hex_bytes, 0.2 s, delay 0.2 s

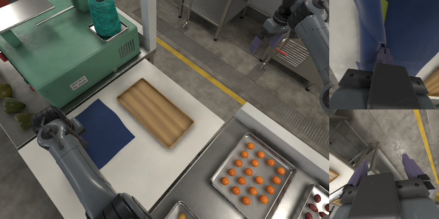R 441 522 569, 0 100 0, 93 0 36, 94. L -306 673 189, 0 100 0, 70 -1 71, 2. Base. Camera 714, 4 90 44, 100 -4 0

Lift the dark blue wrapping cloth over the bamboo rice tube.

8008008008008008000007FB700806800800800FF5800800800
